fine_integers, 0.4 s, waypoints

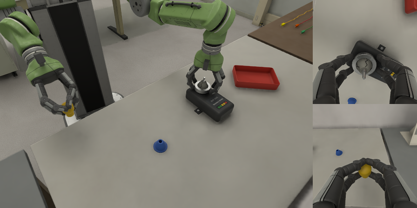R 555 -128 942, 79 16 -59, 19 -98 0, 0, tips 20 -2 144, 18 7 146, -18 14 146, -18 -15 146. L 595 330 853, 0 0 -100, 80 60 0, 55, tips 18 35 146, 18 -36 147, -18 -36 146, -18 36 146. Base. Camera 1012 -98 1354, -61 33 -72, 49 87 -1
55545,-12844,94195,-27147,-2574,-13711,0,1988,-236,14391,1842,741,14598,-1842,1447,14559,-1842,-1450,14588,59464,32992,85346,14028,28098,-44,5503,1846,3531,14627,1842,-3571,14653,-1842,-3551,14637,-1842,3565,14625,0,0,0

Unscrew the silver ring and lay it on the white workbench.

55540,-12848,94197,-27147,-2573,-13709,0,1867,1608,13257,1842,-2668,12382,-1842,-1891,12720,-1842,2069,12569,59490,33001,85361,24329,19850,56,5493,1861,3519,14591,1842,-3625,14591,-1842,-3568,14603,-1842,3574,14618,0,-10,0
